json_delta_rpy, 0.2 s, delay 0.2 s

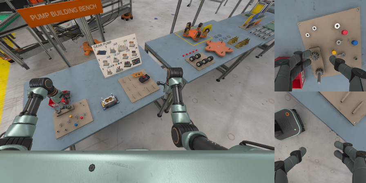R 525 -207 122, 0 0 -100, 95 -31 0, 63, tips 0 -41 145, 12 39 147, -12 39 147. L 462 509 111, 2 0 -100, -97 -24 -2, 40, tips 0 29 146, 12 -28 147, -12 -28 147. Base. Head 0 56. Camera 125 2 777, 55 0 -83, 0 -100 0

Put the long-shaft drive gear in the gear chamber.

{"left": {"position": {"x": -8.2, "y": 34.3, "z": -2.1}, "rotation": {"roll": -0.1, "pitch": -0.1, "yaw": 0.2}}}
